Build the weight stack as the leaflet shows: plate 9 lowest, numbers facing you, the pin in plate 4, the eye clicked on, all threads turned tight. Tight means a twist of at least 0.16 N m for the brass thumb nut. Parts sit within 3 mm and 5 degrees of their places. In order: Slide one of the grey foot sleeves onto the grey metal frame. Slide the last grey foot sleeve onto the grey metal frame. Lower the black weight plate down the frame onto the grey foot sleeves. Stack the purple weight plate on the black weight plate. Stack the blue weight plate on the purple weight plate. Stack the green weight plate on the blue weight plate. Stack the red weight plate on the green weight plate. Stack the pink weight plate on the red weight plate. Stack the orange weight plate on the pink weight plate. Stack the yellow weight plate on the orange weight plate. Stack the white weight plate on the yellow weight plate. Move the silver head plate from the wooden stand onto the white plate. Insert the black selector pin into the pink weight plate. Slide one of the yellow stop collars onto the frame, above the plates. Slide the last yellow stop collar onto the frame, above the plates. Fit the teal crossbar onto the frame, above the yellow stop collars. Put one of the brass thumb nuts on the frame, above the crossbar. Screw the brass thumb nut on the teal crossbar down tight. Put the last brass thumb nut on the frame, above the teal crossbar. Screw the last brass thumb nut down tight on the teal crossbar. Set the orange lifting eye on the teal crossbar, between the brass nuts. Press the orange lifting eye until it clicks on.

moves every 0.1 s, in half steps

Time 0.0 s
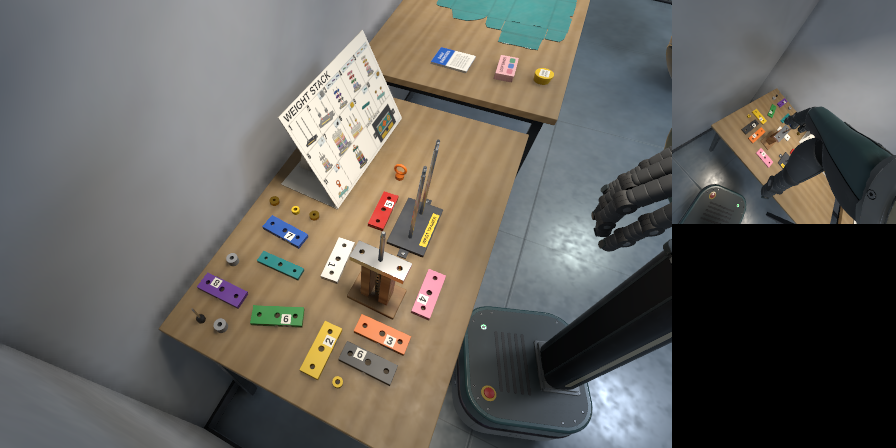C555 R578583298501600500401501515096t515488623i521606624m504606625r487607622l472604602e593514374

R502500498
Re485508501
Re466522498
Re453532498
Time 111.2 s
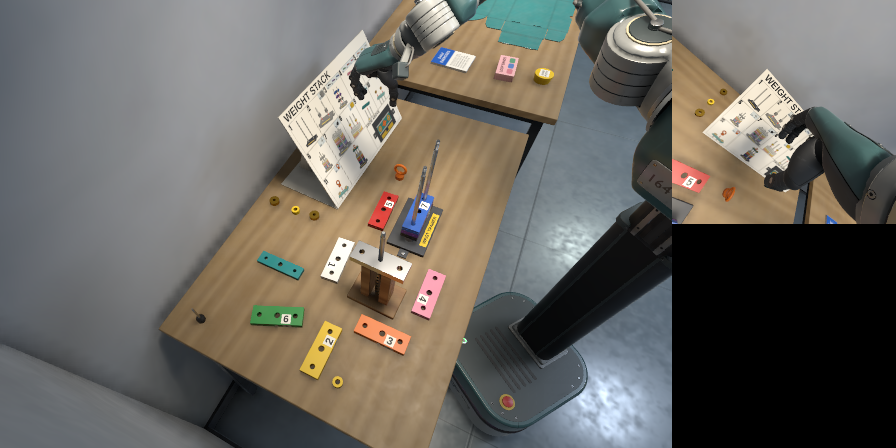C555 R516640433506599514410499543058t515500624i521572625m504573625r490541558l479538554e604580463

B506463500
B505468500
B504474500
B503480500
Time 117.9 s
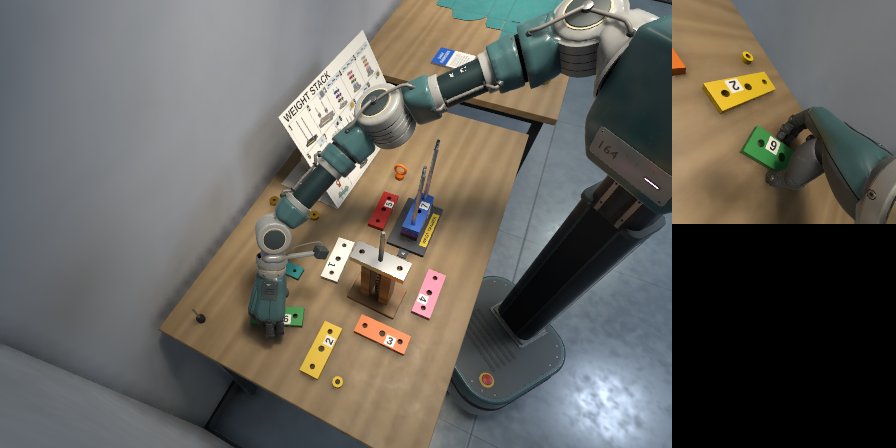C555 R461715331491600499493498400048t515505624i524568625m506569625r490541566l479539559e522627398

Rt500507500i500495500m500495500
Rt500502500i500495500m500495500
Ri500499500m500498500
Rt500514499i499495498m500495498r500500499l500500499
Rt501528497i498490497m499491496r500500497l500500497
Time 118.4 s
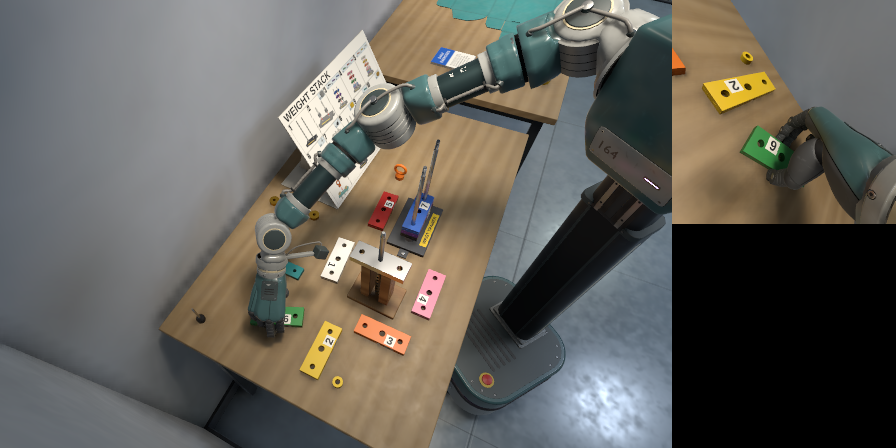C555 R461715331491600499493498400041t515508624i524564625m507564625r490541566l479539559e522627398

Rt502536493i498486495m499487494l501500497
Ri498485495r500500497
Rt503535492i498482494m499484493r500500497l501501498
Rl500500498
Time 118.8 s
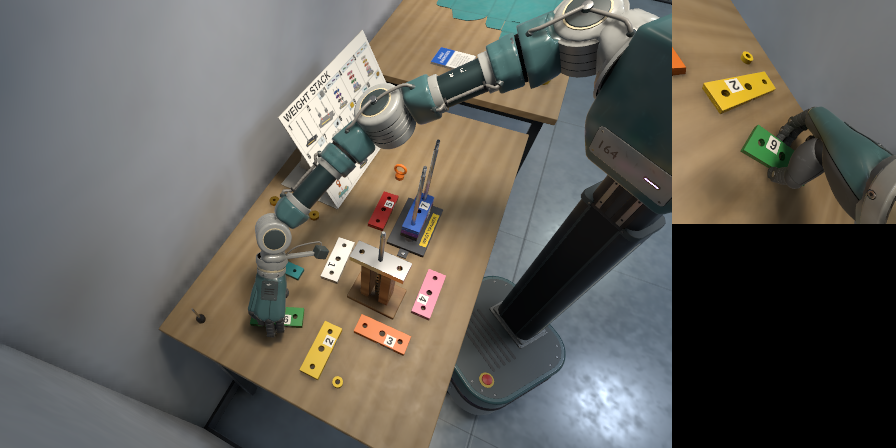C555 R461715331491600499493499400038t515511624i524564625m506564625r491541562l479539556e522627398

Rr499500497l500500498
Ri497483494l500500498
Rr500500498l501499500
hold
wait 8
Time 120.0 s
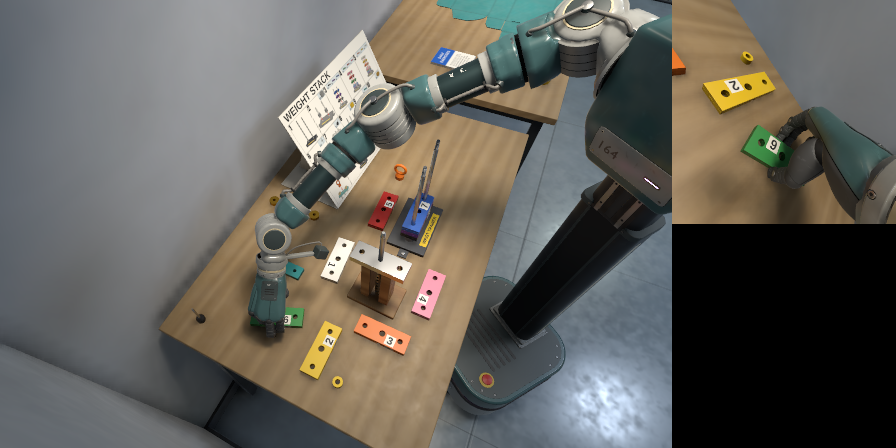C555 R461715331491600499493499400038t515511625i524564625m506564625r490540559l479538554e522627398

R502484500
R502464500
R504430501500498500500
R512398503500492500500e481442549
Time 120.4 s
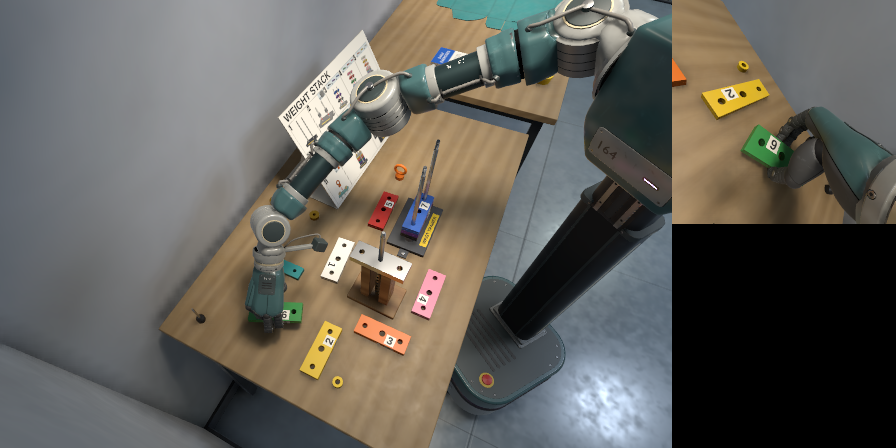C555 R461705331492600499495499400038t515511625i524564625m506564625r490540559l479538554e520623403

R524378513500476502500e481434557
R538374523500458502500e487438557
R552380534500448500500e498448557
R562386543500442500500e504454556
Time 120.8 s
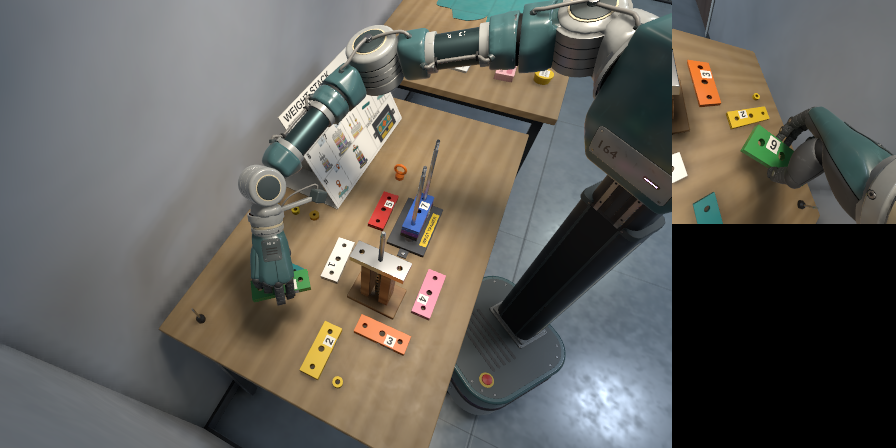C555 R470680337491600496526498403038t515511625i524564625m506564625r490540559l479538554e518610417

R573394549500440500500e508458555
R582402553500440500500e513462554
R587410558500438500500e517466553
R591418561500438500500e519468551
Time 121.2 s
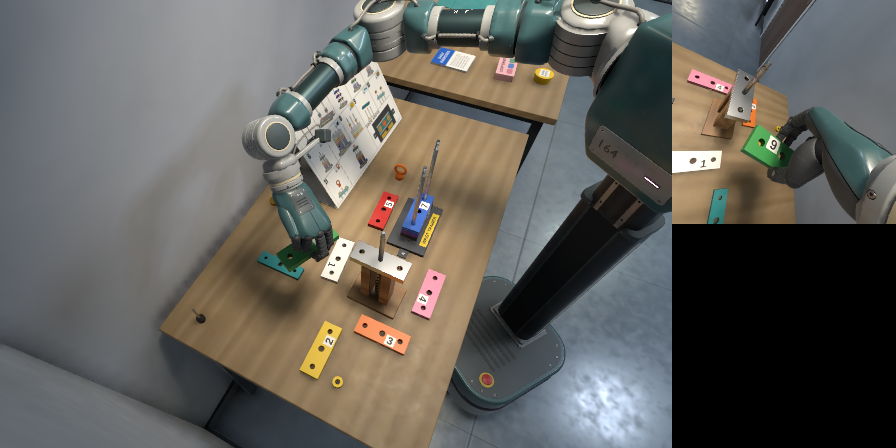C555 R487660350493599492566499425038t515511625i524564625m506564625r490540559l479538554e521601431

R592426564498440500500e522470550
R596432566498446500500e529476554
R600438567500460498500e539478562
R604444568500474498500e550472570
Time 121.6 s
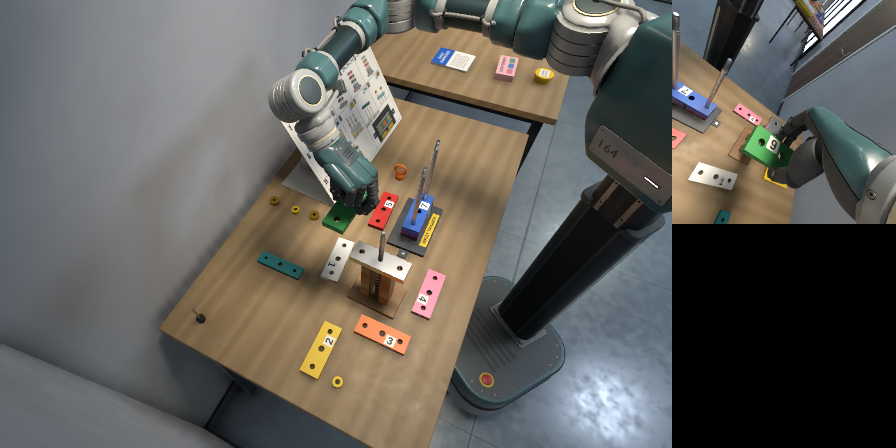C555 R507646364496599489587498451038t515511625i524564625m506564625r490540559l479538554e528595444

R603450570500486498500e565474578
R605454572e578476581
R607462573
R607470571
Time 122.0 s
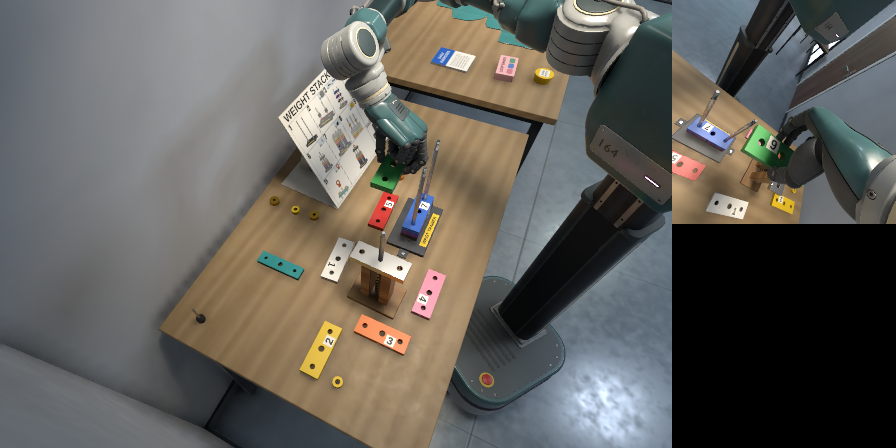C555 R530638380496599489589498455038t515511625i524564625m506564625r490540559l479538554e545589461

R600482565
R588492556
R568506544e580484538
R550516534
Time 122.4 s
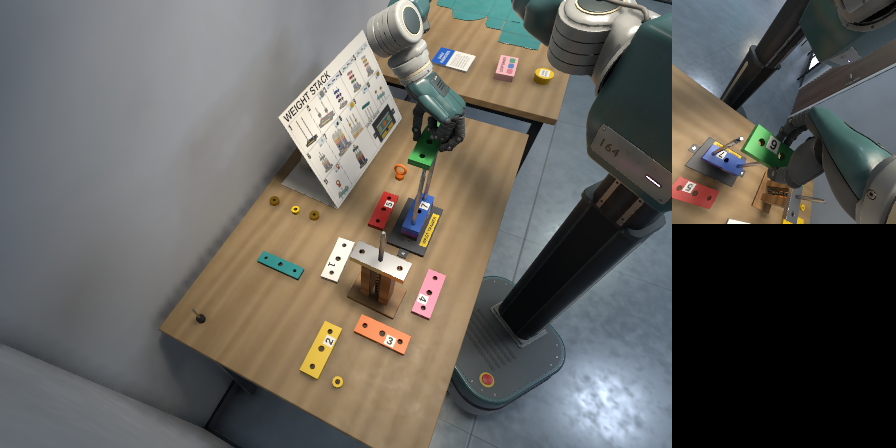C555 R547638392497599489589498455038t515511625i524564625m506564625r490540559l479538554e564584472

R529520519
R515516507
R504508501
hold
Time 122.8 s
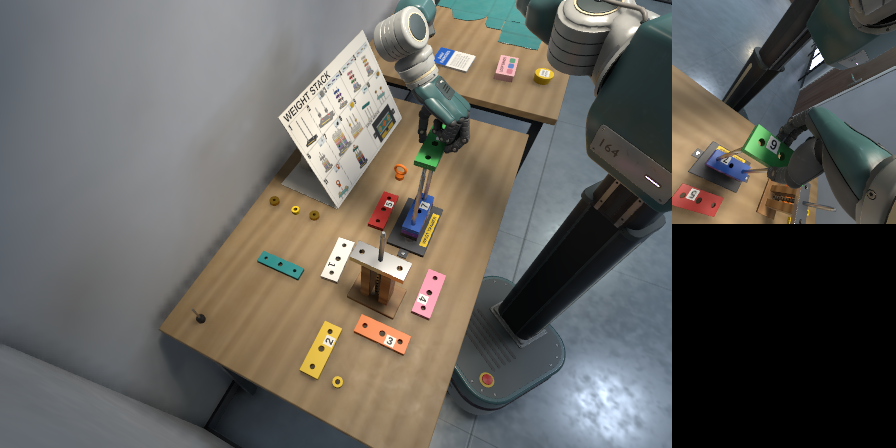C555 R549641394497599489589497455038t515511625i524564625m506564625r490540559l479538554e569583474

hold
hold
hold
R502498498500500502500
R502502498
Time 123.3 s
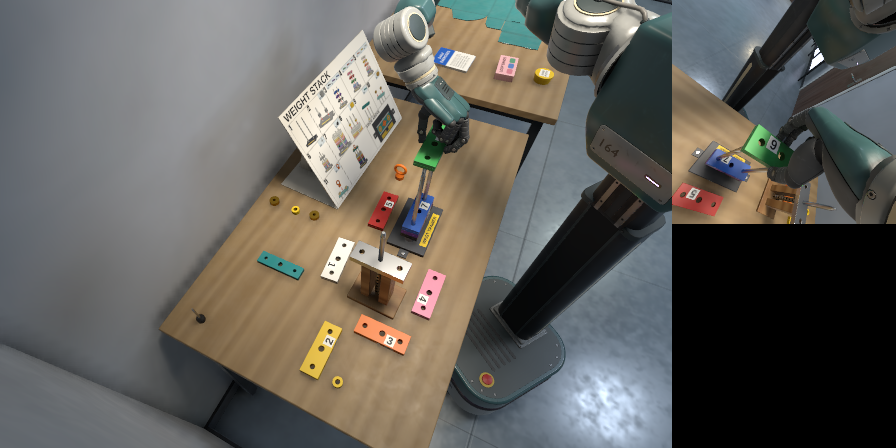C555 R549641394497599489589497455038t515511625i524564625m506564625r490540559l479538554e569583474

R502504500
R502504500
R502504500
R502504500
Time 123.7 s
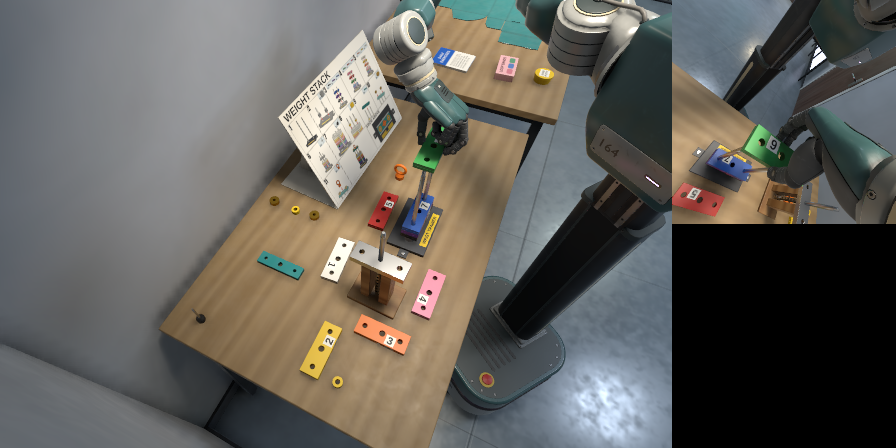C555 R549643394497599489589497455038t515511625i524564625m506564625r490540559l479538554e569583474

R502504500
R502504498
R502506498
R502506498
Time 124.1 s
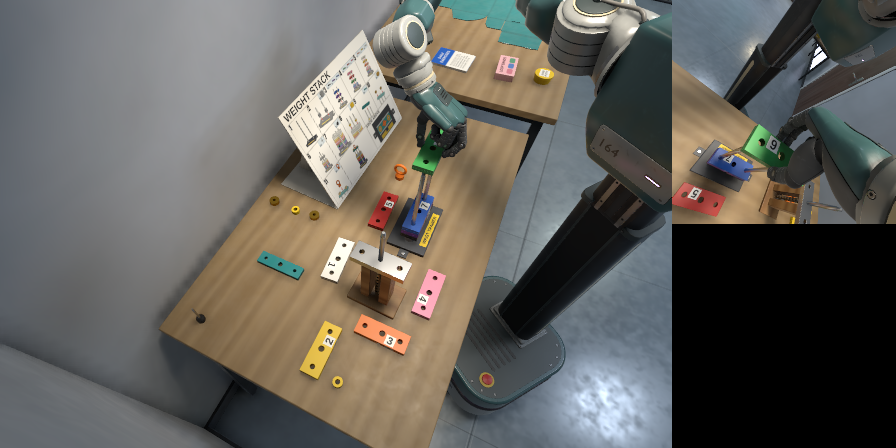C555 R549645394497599489589497455038t515511625i524564625m506564625r490540559l479538554e569583474

R502506498
R502506498
hold
R502498498
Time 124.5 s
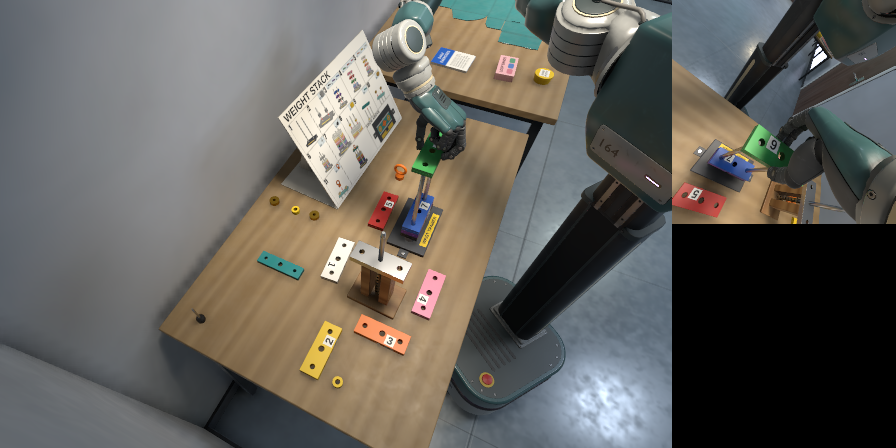C555 R549646394497599489589497455038t515511625i524564625m506564625r490540559l479538554e569583474

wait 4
R503498497
hold
hold
hold
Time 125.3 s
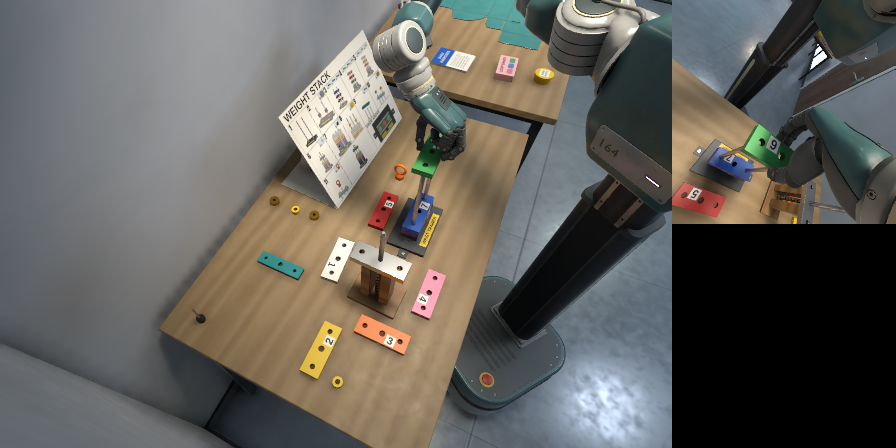C555 R549647394497599489589497455038t515511625i524564625m506564625r490540559l479538554e568583474

R504510499
R502526498
R502548500
R502568500
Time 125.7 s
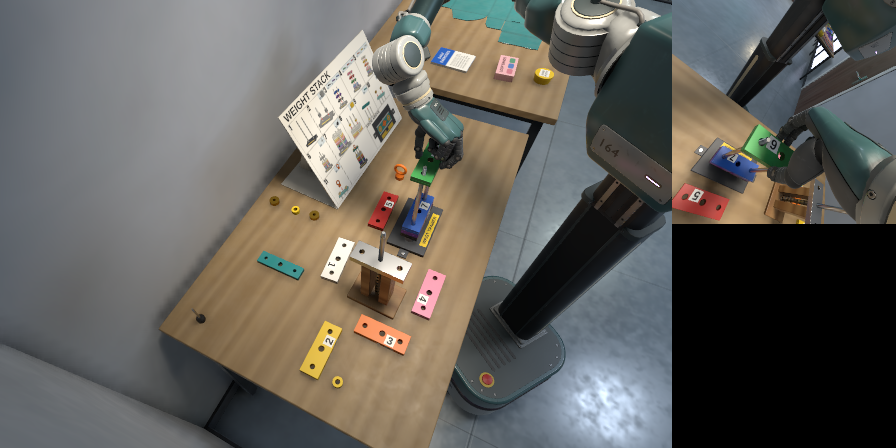C555 R549655394497599488589497455038t515511625i524564625m506564625r490540559l479538554e567583473

R502580498
R502584498
R502586498502500502500
R502586498
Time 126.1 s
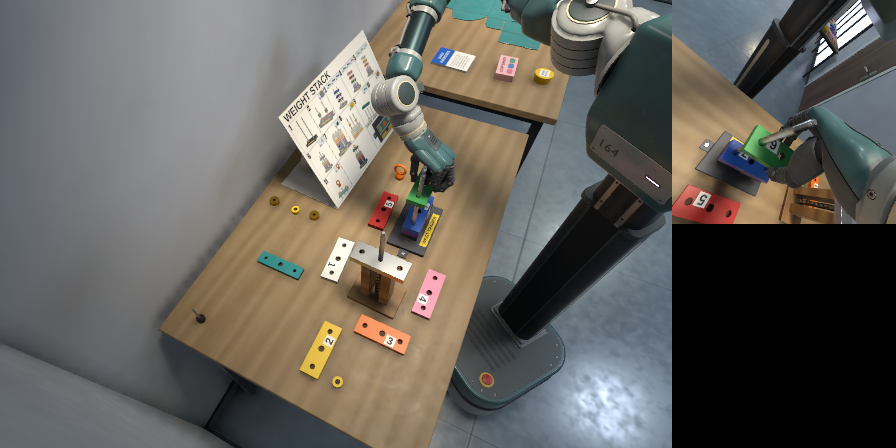C555 R549675394497599489589498455038t516511625i524564625m506564625r490540559l479538554e559586470

R502584498
R502578500
R502566498
R502552498
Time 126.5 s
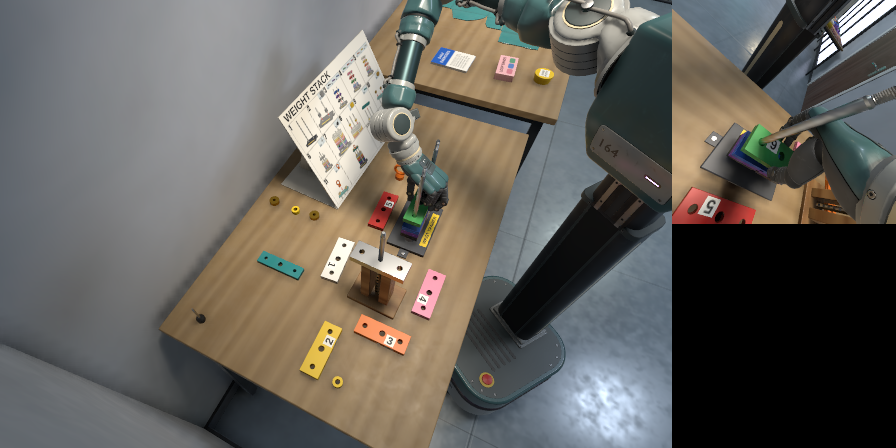C555 R549691394497599489589498455038t516511625i524564625m506564625r490540559l479538554e552593466

R502534500
R502520500
R502506498
hold
hold
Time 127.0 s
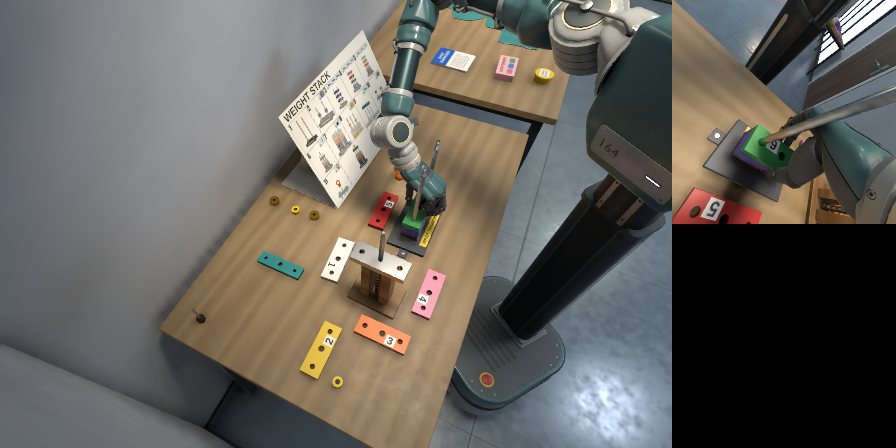C555 R549695394497599489589498455038t516511625i524564625m506564625r490540559l479538554e550595464

Rt497488499i501507500m500506500l500499500
Rt497485499i500506499m501507499
Rt497485499i500506499m501507499
R502502498i499503500m500504500
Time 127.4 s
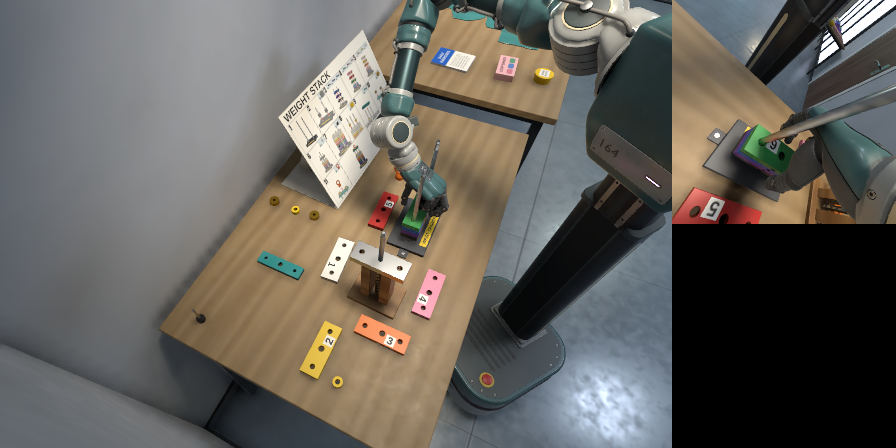C555 R549696394496599489589498455059t513497624i524570624m507571624r490540559l479537554e550595464

Rt499500500i498500501m498499501
Rt500504500i498498501
Rt500506500i498498500
Ri499499500m499499500
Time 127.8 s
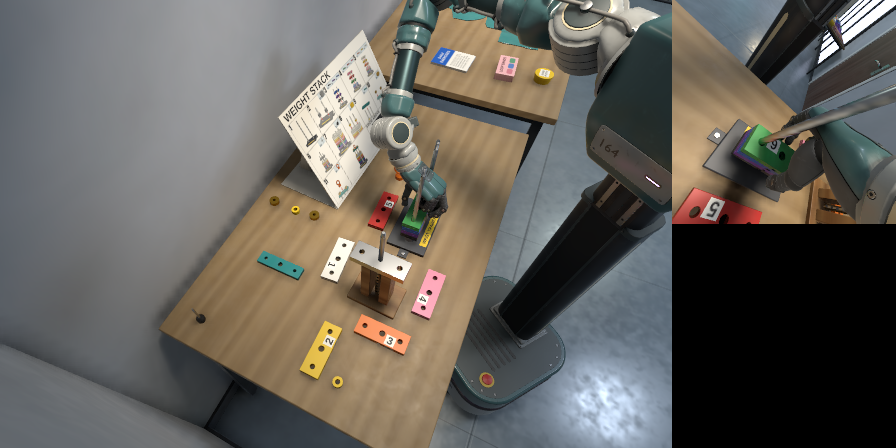C555 R549696394496599489589498455053t512501624i522569625m505569625r490540559l479537554e549595464

Rt500503500
hold
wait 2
R502482500
R502462500
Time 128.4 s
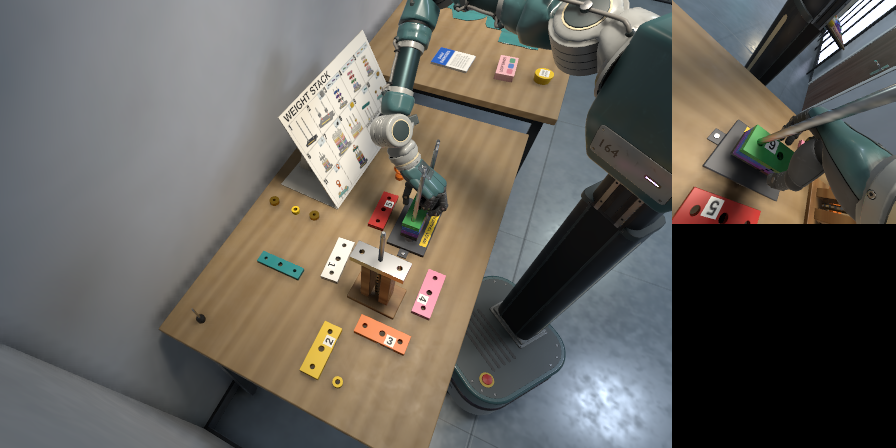C555 R549693394496599489589498454051t513503624i521569625m504569625r490540559l479537554e550594465

R504430499
R502400498
R502378498
R502366498498498498500e557466529
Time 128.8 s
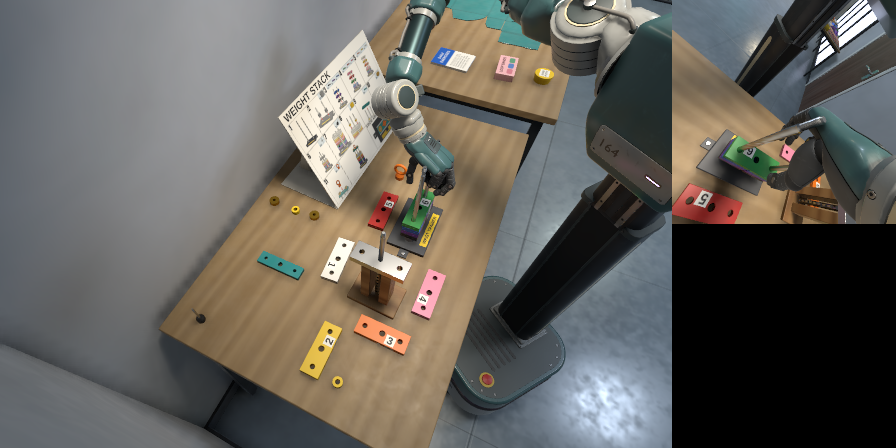C555 R549671394496599489589498455051t513503624i521569625m504569625r490540559l479537554e559586470

R502364498e557476527
R502368498
R500382500
R495402505
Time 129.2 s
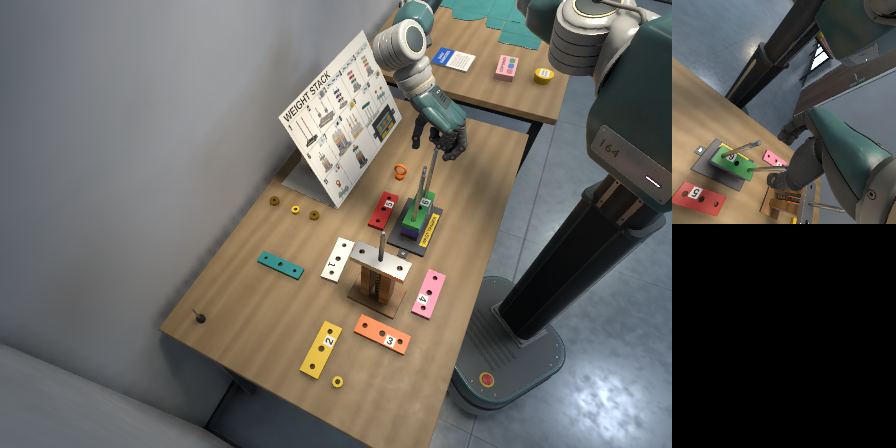C555 R549644395497599488589498455051t513503624i521569625m504569625r490540559l479537554e569583474

R467432521
R438468538
R429528544
R434584539502498498500
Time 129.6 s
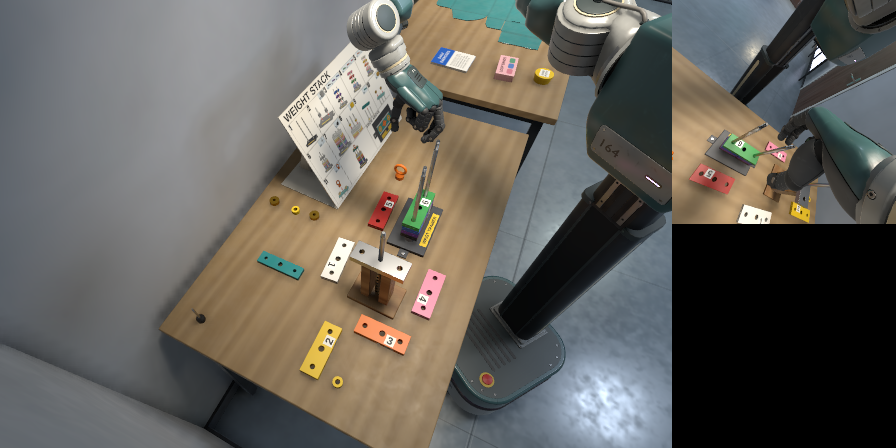C555 R536643403498599488589497455051t513503624i521569625m504569625r490540559l479537554e568583474

R451618528
R469630518
R483634513502498500500
R490634508504498501500
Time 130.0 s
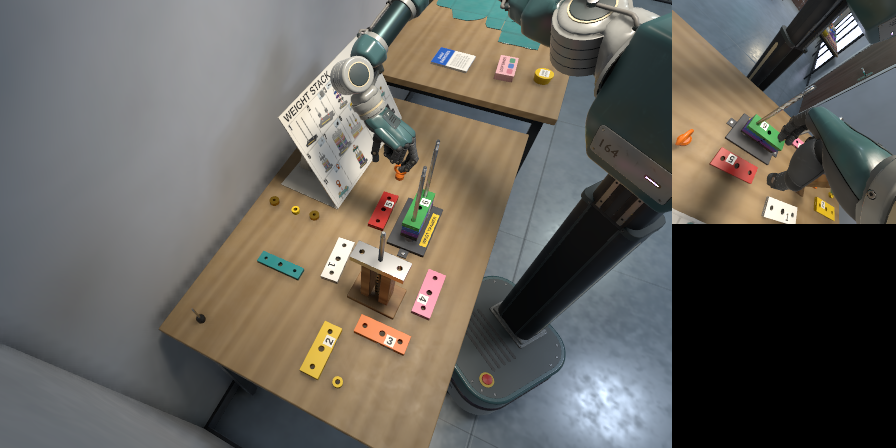C555 R529672407499599489590496457051t513503624i521569625m504569625r490540559l479537554e558586470

R497626503
R500612500
R502590498
R502570498
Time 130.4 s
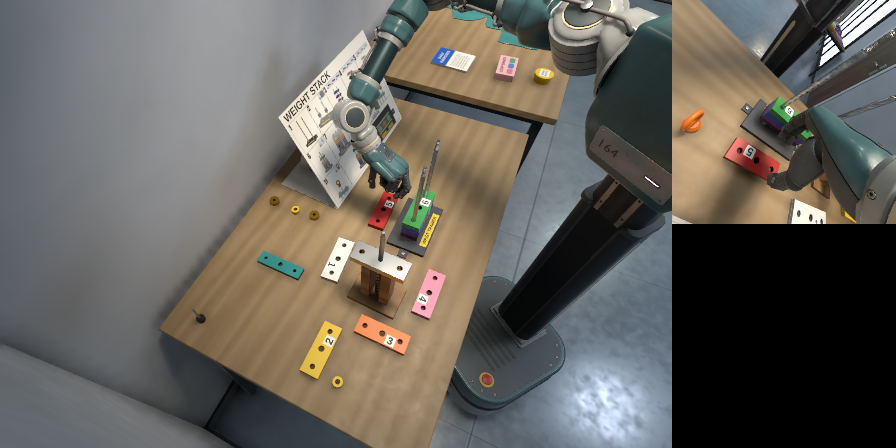C555 R529695407499600490590497457051t513503624i521569625m504569625r490540559l479537554e549594464

R504546499e477516483
R504526499500500500500
R500510498
hold
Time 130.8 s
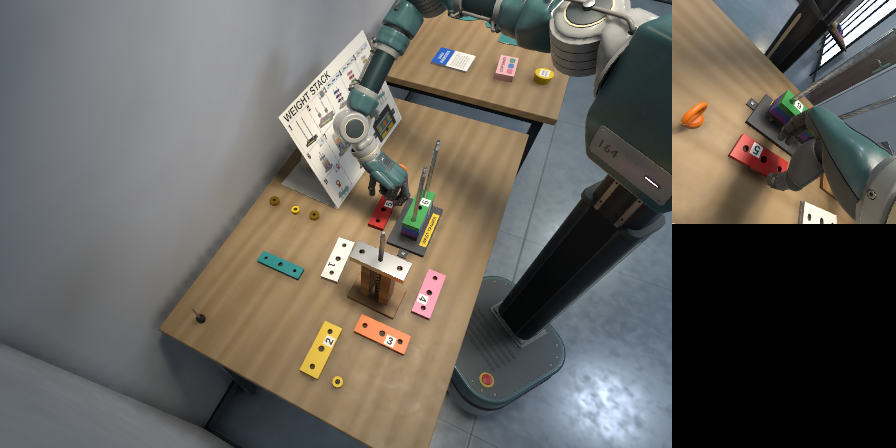C555 R529700407499600490590497457051t513503624i521569625m504569625r490540559l479537554e546597461

hold
hold
hold
R502514498502500500500
R502532498
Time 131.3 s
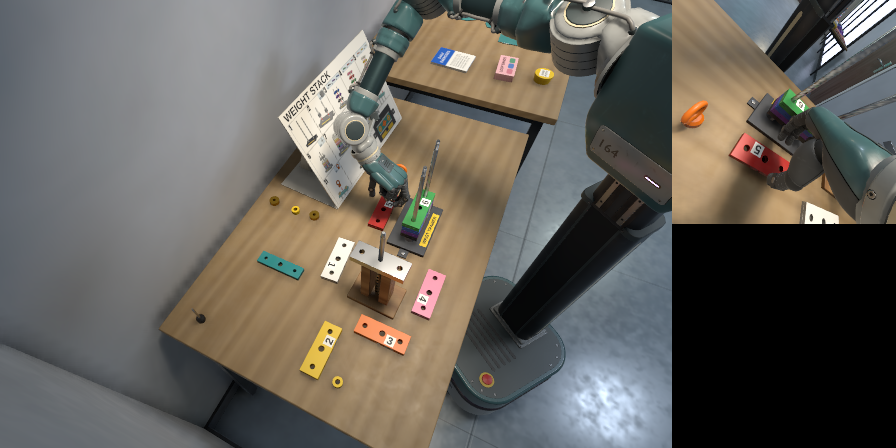C555 R529703407499600491590497457051t513503624i521569625m504569625r490540559l479537554e545597461

R502548498
R502556498
R502546498
R504528501
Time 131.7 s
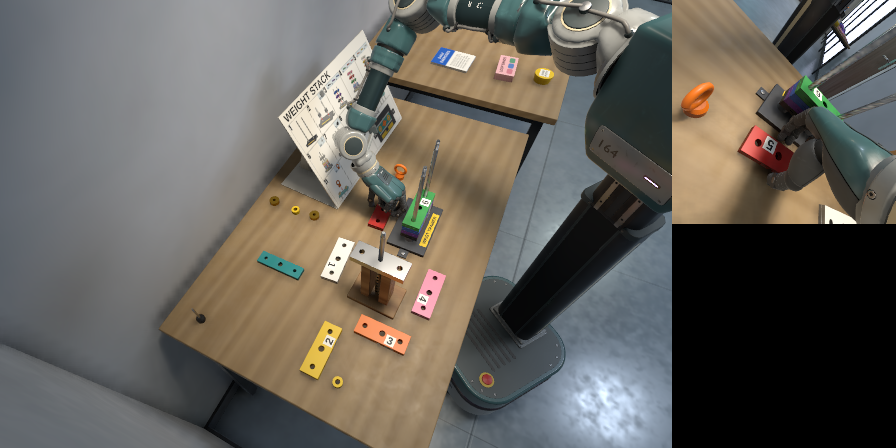C555 R529713407499600491590497457051t513503624i521569625m504569625r490540559l479537554e542603457

R504512501
hold
hold
Rt502506500i502498500m502498500r500500507l500502505
Rt502508500i502495500m502496500
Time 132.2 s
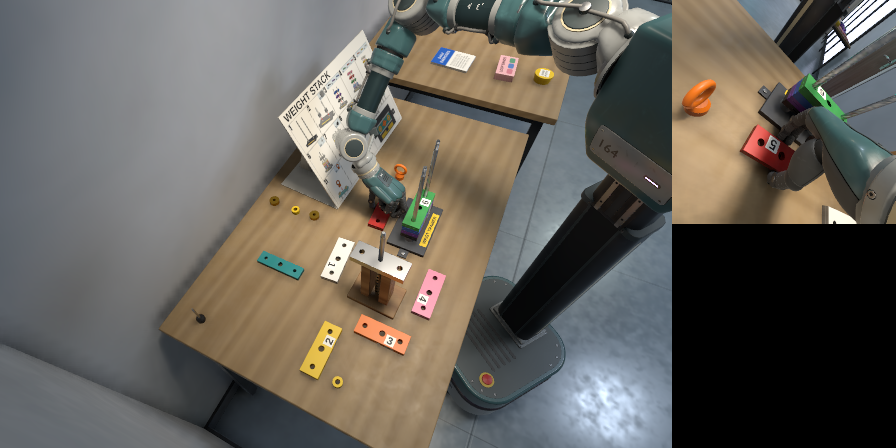C555 R529714408499600491590497457047t513506624i523568625m505568625r491540563l479538557e541604456

R502498498t502508500m502496500l500501504
Rt501508501i501495500m501495500
Rt501503501i500499500m501500500
Rt501515499i499494498m499495498r500500499l500500499
R502500498502498500500t502527496i498488496m499490496r500500497l501500497
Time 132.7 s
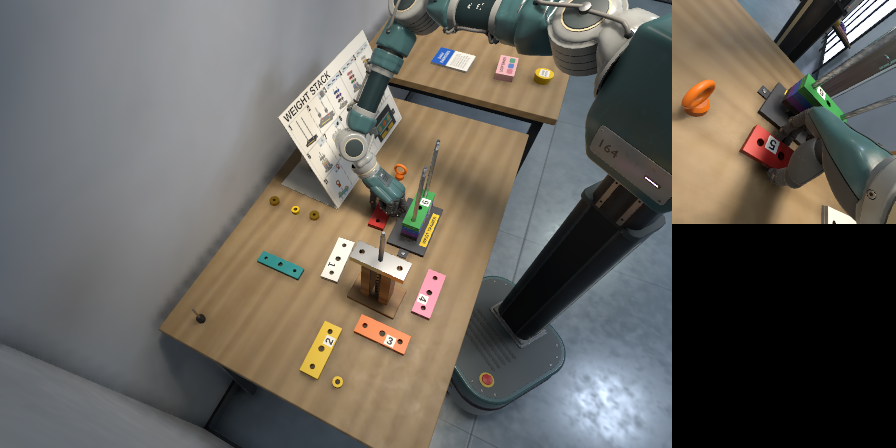C555 R529714407499600491590497457041t515510625i524565626m507565625r490540565l479539559e541604456

Rt503536492i498484494m499486493
R502498498500500500500r500500497l501501497
Rt503536492i498482494m499484494r499500497
Rl500500498
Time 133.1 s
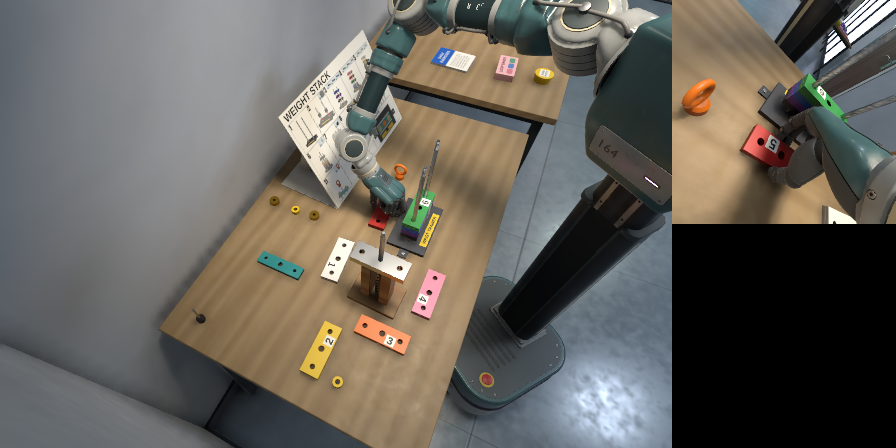C555 R529714407499600492590497457038t515512624i524564625m506565625r490540561l479540556e541604456

Rt503535492i497482494r500500497l500500498
hold
Rr500501497l500501498
hold
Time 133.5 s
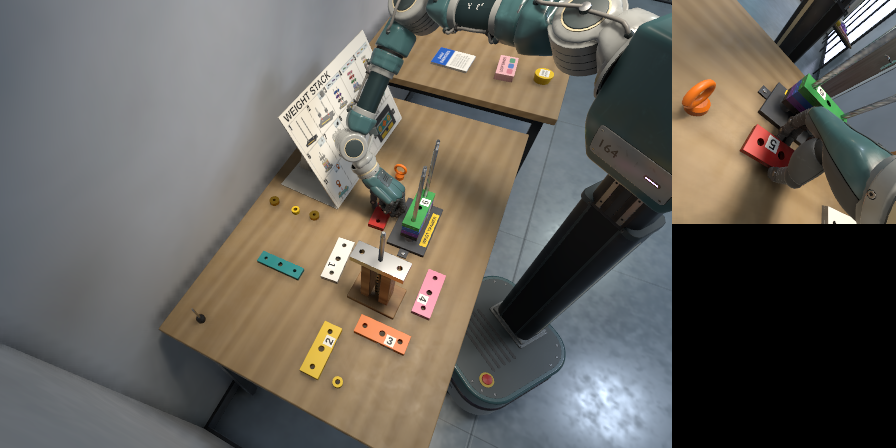C555 R529714407499600492590497457038t515512625i524564626m506565625r490541558l479540553e541604456

Rl502498501
hold
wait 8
R502486498
R500468498
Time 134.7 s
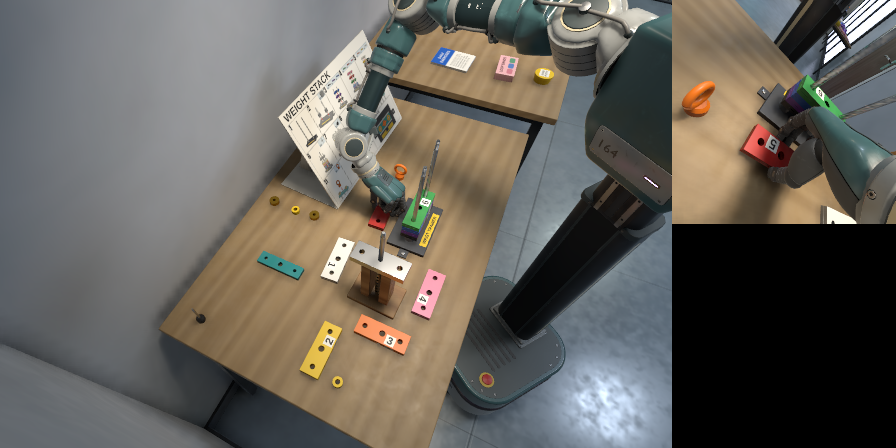C555 R529712407499600492590497457038t515512625i524564626m506565626r490541558l480538554e541604456

R493440492
R485414482500498500500
R470398469500492502500
R456392457500488502500
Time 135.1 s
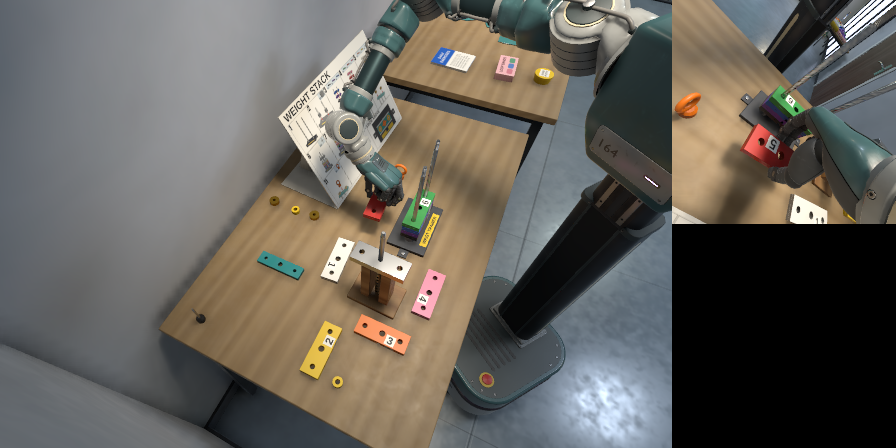C555 R524694403498600491592498461038t515512625i524564626m506565626r490541558l480538554e544598460

R447388451498486500500
R446388449498486500500e474488480
R446390449500484500500e465486472
R446392449500484502500e462486467
